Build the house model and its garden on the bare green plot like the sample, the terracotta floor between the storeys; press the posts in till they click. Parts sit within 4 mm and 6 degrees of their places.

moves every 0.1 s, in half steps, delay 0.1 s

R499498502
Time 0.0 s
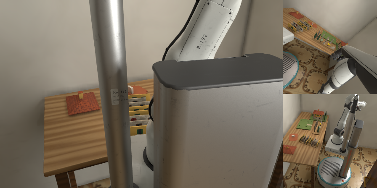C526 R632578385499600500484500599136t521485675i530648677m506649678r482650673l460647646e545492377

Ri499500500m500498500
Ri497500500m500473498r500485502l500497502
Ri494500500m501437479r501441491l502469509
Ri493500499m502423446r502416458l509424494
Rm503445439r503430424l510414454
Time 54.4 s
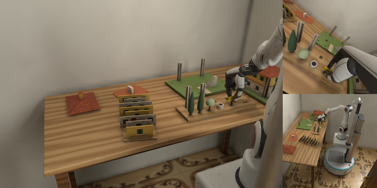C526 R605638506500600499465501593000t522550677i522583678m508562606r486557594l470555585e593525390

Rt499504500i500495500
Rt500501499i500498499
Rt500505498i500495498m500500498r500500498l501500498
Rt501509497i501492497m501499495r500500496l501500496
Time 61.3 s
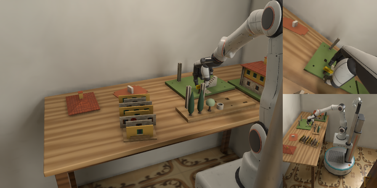C526 R572638540497600505466495594026t521533677i522600678m509562604r486557593l469556583e593529416

Rm500500501l501499501
R500488497
R500472497
R502452494
R506436484500498500500
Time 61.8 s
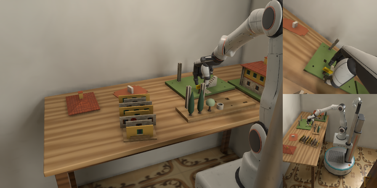C526 R572636540497600505466495594026t521533677i522600678m509562605r486557594l470555585e593528415

R514436462498494499500
R524454436497488497500
R531476416496484499500
R535496408496484499500
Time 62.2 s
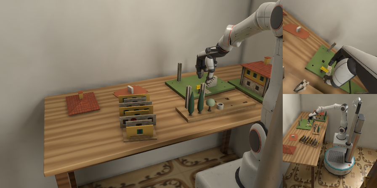C526 R575623532498600504461495592026t521533677i522600678m509562605r486557594l470555585e594526403

R535510406496482499500
R535520406494482498500
R533530414494484498500
R526542427494486498500
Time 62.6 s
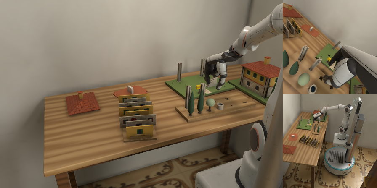C526 R583624512499600503450497587026t521533677i522600678m509562605r486557594l470555585e594526388

R521548446496490499500
R512546468496494499500
R506536484
R505524494
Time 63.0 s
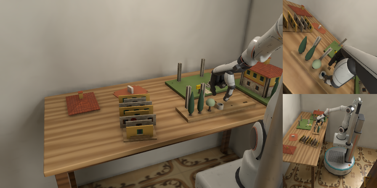C526 R587633500500600502444498583026t521533677i522600678m509562605r486557594l470555585e592526383

R503514497
R501510498
hold
R500500500
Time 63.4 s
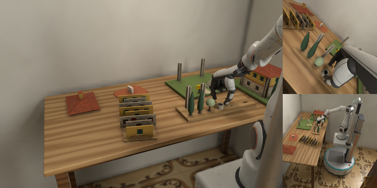C526 R588638500500600500443500582026t521533677i522600678m509562605r486557594l470555585e593526385

hold
hold
R501516498500498500500
R501532498
R500534500
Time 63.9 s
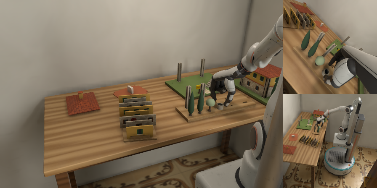C526 R588640499500600500443500582026t521533677i522600678m509562605r486557594l470555585e593526386

R500524500
R501512498
R501504498
hold
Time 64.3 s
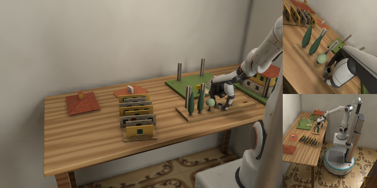C526 R588645499500600500443500582026t521533677i522600678m509562605r486557594l470555585e593525389

hold
Rt501503500i500496500
Rt501505500i500494500
Rt500505500i499494500
Rt500504500i500494500
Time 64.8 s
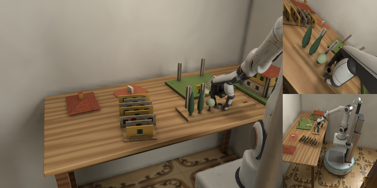C526 R588645499500600500443500582020t522537677i522596678m509562605r486557594l470555585e593525389

Rt500504500i500493500
Rt500504500i501493500
Rt500499500i501493500
Rt500502499i500496499
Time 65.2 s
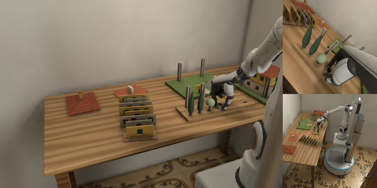C526 R588645499500600500443500582015t522540677i522590679m509562605r486557594l470555585e593525389

Rt500507498i500493497m500500498r500500497l500501498
Rt501512498i501491497m500499495r500500496l501500496
R498498499t501512497r500500496l501501496
R498486499m500500495r500500496l501501496
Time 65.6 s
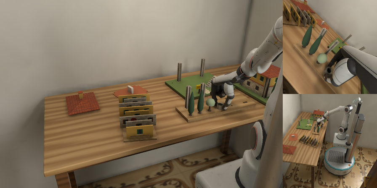C526 R588645499500600500443500582014t521540677i522588678m509562602r486557591l470556582e593525389

R500474500i501490497m500500495r500500496l501501496
R502462501t501510498r500500496
R505454507m500500496r500501496l500500497
R512442526499502502500m500500496r499501496l500500497
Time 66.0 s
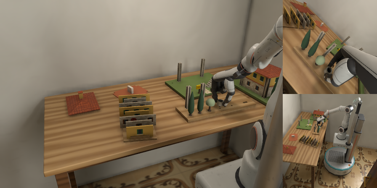C526 R588638500500600501443500582013t521540676i522588678m509562597r486557586l471557578e593526386

R520436550499506502500
R532450573500510500500m500500496r499501496l500501497
R537470588500512500500
R540486597500512500500m500501497r500502498l500501498
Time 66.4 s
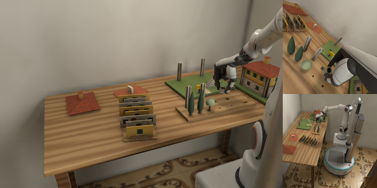C526 R593627512500600500447500585014t521540676i522588678m509562592r486558582l470558574e594525390

R542494598501512498500
R542498595503512500500m500502498r500502499l500502499
R540498594503512500500
R540500597503512500500r499502499
